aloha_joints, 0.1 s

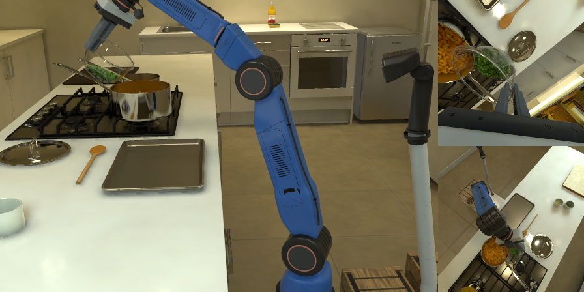R joints 25 12 47 14 83 27, 959 -320 310, 65 -4 -76, 59 66 47, 11. Camera 573 1334 546, -2 -94 -34, -100 2 -2
[0.437, 0.217, 0.818, 0.244, 1.442, 0.474, 0.09]

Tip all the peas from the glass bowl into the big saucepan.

[0.435, 0.218, 0.811, 0.240, 1.450, 0.475, 0.01]
